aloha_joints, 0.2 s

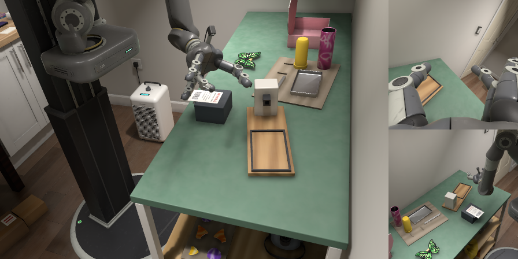R joints -45 38 -10 138 -138 86 -130, 570 53 264, 85 -49 -18, -45 -86 24, 96, tips 0 -65 177, 30 120 161, 0 55 179, -30 120 161. Torso joints 888. Base. Camera 1007 -662 750, -50 62 -60, 82 56 -10
[-0.779, 0.671, -0.178, 2.417, -2.405, 1.496, -2.262, 0.63, 0.000, -0.065, 0.177, 0.030, 0.120, 0.161, 0.000, 0.055, 0.179, -0.030, 0.120, 0.161, 0.888, 0.000, 0.000, 0.000]

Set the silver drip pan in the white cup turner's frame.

[-0.787, 0.658, -0.171, 2.381, -2.467, 1.398, -2.334, 0.74, 0.000, -0.070, 0.176, 0.030, 0.125, 0.157, 0.000, 0.067, 0.178, -0.030, 0.125, 0.156, 0.888, 0.000, 0.000, 0.000]
